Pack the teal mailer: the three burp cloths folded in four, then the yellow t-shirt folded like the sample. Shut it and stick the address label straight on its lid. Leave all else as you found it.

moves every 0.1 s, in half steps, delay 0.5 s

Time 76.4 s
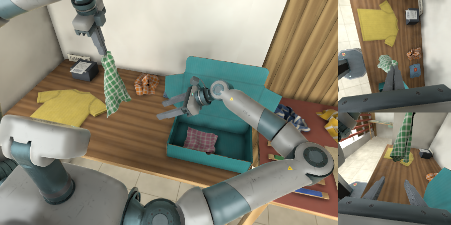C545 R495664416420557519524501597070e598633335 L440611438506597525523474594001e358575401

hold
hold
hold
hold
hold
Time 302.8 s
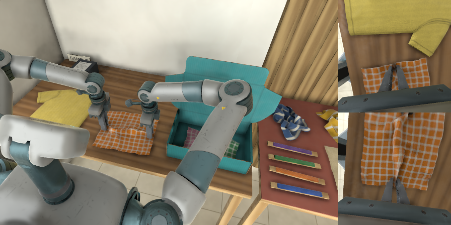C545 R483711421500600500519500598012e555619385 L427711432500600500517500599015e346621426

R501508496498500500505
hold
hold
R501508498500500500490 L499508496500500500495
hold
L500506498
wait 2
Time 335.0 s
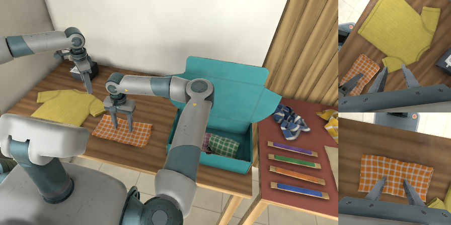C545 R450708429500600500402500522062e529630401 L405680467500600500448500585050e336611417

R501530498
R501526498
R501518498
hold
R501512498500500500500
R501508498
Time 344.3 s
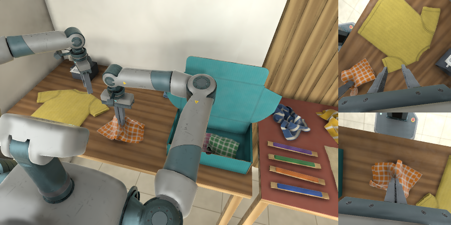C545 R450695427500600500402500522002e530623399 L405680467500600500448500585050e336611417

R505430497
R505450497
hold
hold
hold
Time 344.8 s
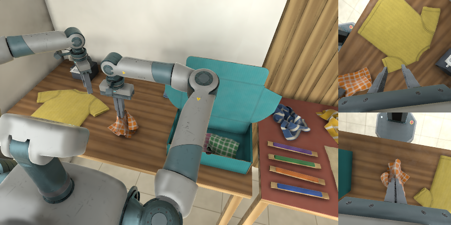C545 R451680427500600500403500523002e530615396 L405680467500600500448500585050e336610417

hold
hold
hold
hold
hold
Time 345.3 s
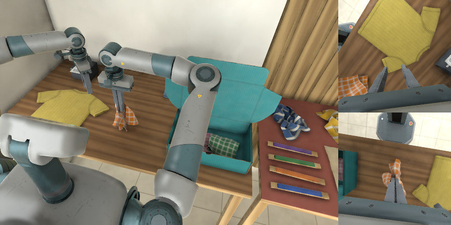C545 R451674427500600500403500524002e530611395 L405680467500600500448500585050e336610417

hold
hold
hold
hold
hold
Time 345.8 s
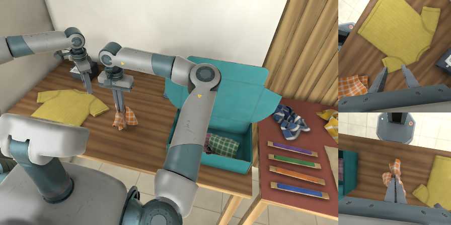C545 R451674427500600500403500524002e530611395 L405680467500600500448500585050e336610417

hold
L511494502497512497500
L520490505494524493500
L527488510492534492500
R501498498 L529488509491536490503
L529488509491536490500
L527486508491536490500
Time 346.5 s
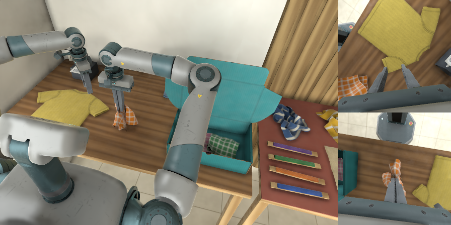C545 R451674427500600500403500524002e530611395 L405680467500600500449500586050e336611417

L526488506491536490500
L528486505491536490500
L526488506491536490500e535510518
L526488506491536490500
L528490504491536490500
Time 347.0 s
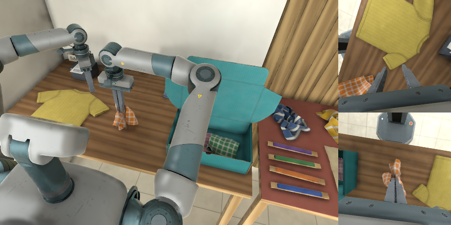C545 R451674427500600500403500524002e530611395 L410678470506600493470508595053e340614421

L527492502491534490500
L527492500493536489500
L524490498493536489503
L524492496491536490500
L524492496491536490500
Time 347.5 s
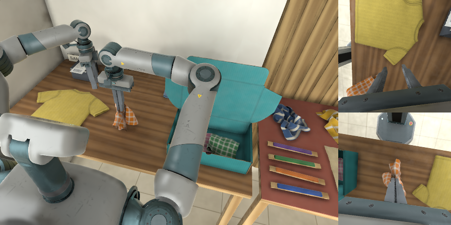C545 R451674427500600501403500524002e530611395 L415676471510598484497516599053e347616424

L524494496491534490500
L526494496491534490500e547512513
L525494492493534487500
L525494492492532485500
L522494490492530483500
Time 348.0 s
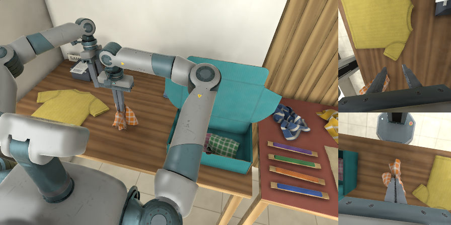C545 R451674427500600501403500524002e530611395 L420675472512596475524522595056e354619428

L522496490492530483500
L522496488494530483500
L524496488494530483500
L523494486493530481500
L523494486491530482500
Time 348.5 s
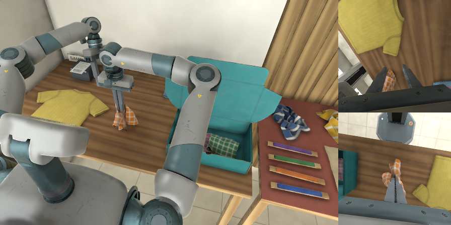C545 R451674427500600501403500524002e530611395 L425674471514593466548524584056e361622430

L523496486491530482500
L521498487492528483500
L521496485494528483500e537514509
L521496485494530483500e541512506
L519496483493530481500e539512507
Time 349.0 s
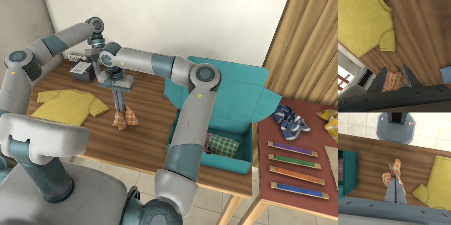C545 R451674427500600501403500524002e530611395 L430673469517589458569520570056e366626432

L520498483491530482500
L519498483491528482500e543512506
L519498483494528483500e542498502
L518500481494526485500e537498499
L515504478495522487500e527504502
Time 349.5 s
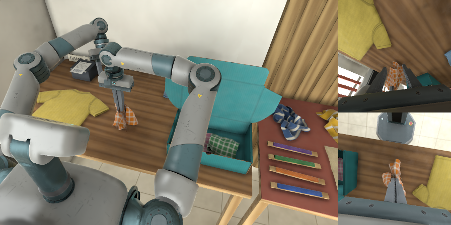C545 R451674427500600501403500524002e530611395 L434673467518584449584514552056e372629433

L514510472495518487500
L511518469495516489500
L510522467495516489500
L508524467495514489500
L506516474496510491500
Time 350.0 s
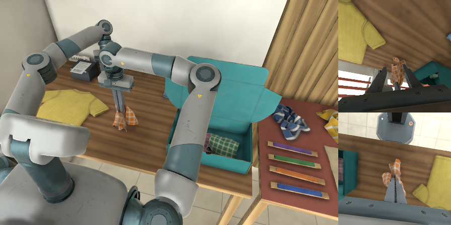C545 R451674427500600500403500524002e530611395 L438673464517579441594505533056e378629434

L502508485
hold
hold
hold
hold
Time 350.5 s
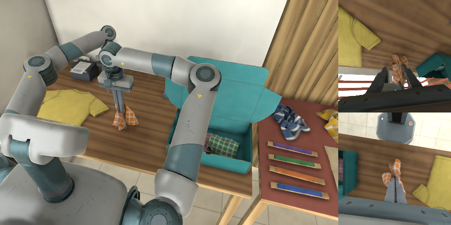C545 R451674427500600500403500524002e530611395 L440677458516575436598498522056e375633435

hold
L501498496
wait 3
L506512482502500501500
L511524469
L514534457504500499500
L515534459504500499500
L512530464506498499500e475508500
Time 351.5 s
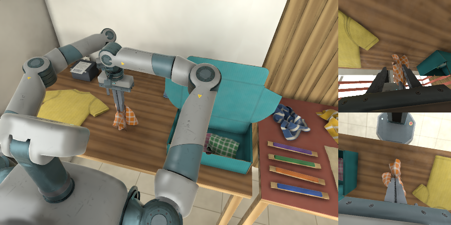C545 R451674427500600500403500524002e530611395 L440678457516574435598497521056e375634435

L511526469
L510520473504498499500
L509516477504500499500
L506512482504500499500
L503506489504500499500
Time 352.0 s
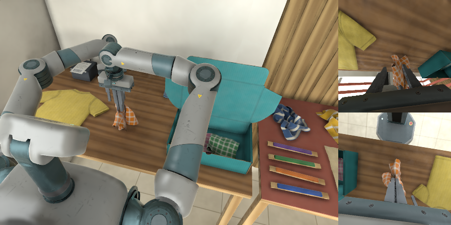C545 R451674427500600500403500524002e530611395 L442684450516576437598496520056e369636434

L502502493
L501500496
hold
L501498498500500500460
L501498498500500500460
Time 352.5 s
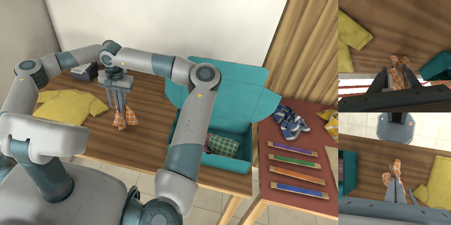C545 R451674427500600500403500524002e530611395 L444688446517578439598495521056e366637434

L501498498500500500460
L501498496500500500476
hold
hold
hold
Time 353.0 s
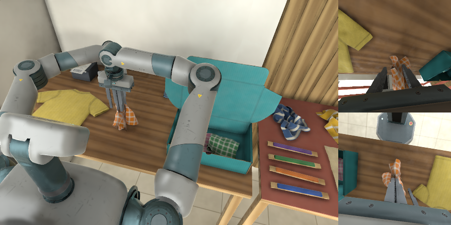C545 R451674427500600500403500524002e530611395 L444688446517578440598495521023e365637434

hold
hold
hold
hold
hold
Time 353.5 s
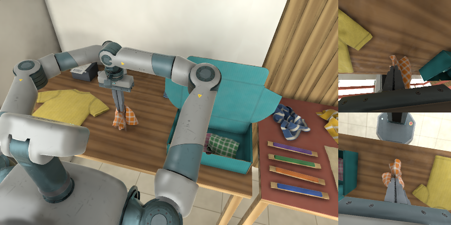C545 R451674427500600500403500524002e530611395 L444688446517578440598495521002e365637434

R502508501 L496498501500490500500
R501518504 L491498504500480500500
R501528506 L485498508500472500500
R499530506 L483500508500470500500
R499532506 L483500508500470500500e452496487
R502532508499500502500 L483500506500470500500e449498486
R502532508 L483500506502470500500e449498486
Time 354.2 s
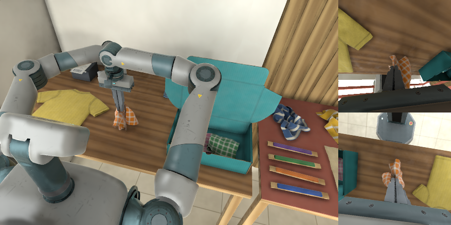C545 R451675427500600501403500524002e530612395 L443688446520578440597495525002e363637434

R500532508 L481500505502470500500e447502484
R498534507 L479502505500470500500
R496534507 L476504504499468502500
R494532510 L476506504499466502500
R492534510 L476510504499466502500
